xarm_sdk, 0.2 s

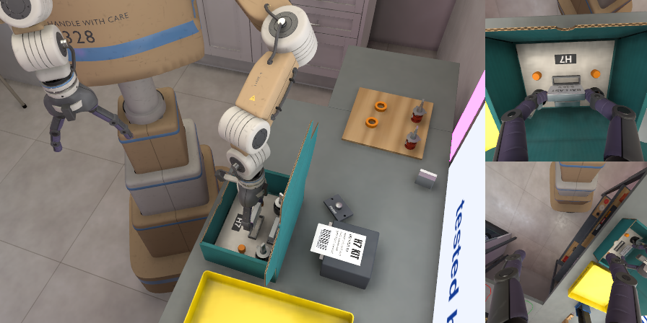R 343 -51 338, 0 0 -100, 0 100 0, 126, tips 0 -74 146, 0 74 147. L 443 260 91, 0 0 -100, -87 50 1, 54, tips 0 36 146, 0 -35 146. Base. Camera 950 209 985, -60 4 -80, 17 98 -7
right.set_servo_cartesian([343.0, -51.3, 338.0, -179.9, -0.1, -180.0])
right.set_gripper_position(850)
right.move_thumb(0.0, -74.4, 146.1)
right.move_index(0.0, 73.6, 146.7)
left.set_servo_cartesian([443.0, 260.1, 91.0, 179.7, 0.1, -120.0])
left.set_gripper_position(366)
left.move_thumb(0.0, 35.8, 145.8)
left.move_index(0.0, -35.1, 146.2)
base.move(0.0, 0.0, 0.0)

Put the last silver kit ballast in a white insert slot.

right.set_servo_cartesian([343.4, -51.3, 337.8, -179.9, 0.0, -180.0])
left.set_servo_cartesian([442.3, 260.2, 67.8, 179.1, 0.0, -119.9])
left.set_gripper_position(267)
left.move_thumb(0.0, 21.0, 142.9)
left.move_index(0.0, -14.4, 141.4)
base.move(-0.1, 0.0, 0.0)
